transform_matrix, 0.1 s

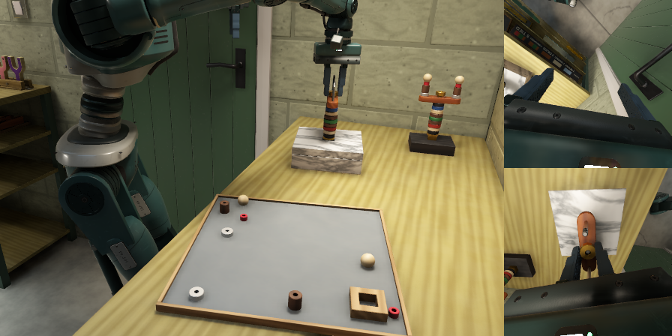R 559 -7 193, 0 0 -100, -99 12 0, 24. L 330 350 305, 0 0 -100, 0 100 0, 110. Base. Camera 220 -1041 436, 11 91 -40, 99 -12 1
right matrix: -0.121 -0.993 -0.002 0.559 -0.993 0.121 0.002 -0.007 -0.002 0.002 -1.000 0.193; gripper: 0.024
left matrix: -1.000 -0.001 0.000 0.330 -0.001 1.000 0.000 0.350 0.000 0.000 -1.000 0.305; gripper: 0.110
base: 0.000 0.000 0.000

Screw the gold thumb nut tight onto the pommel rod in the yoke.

right matrix: -0.137 -0.991 -0.002 0.559 -0.991 0.137 0.002 -0.007 -0.002 0.002 -1.000 0.193; gripper: 0.035
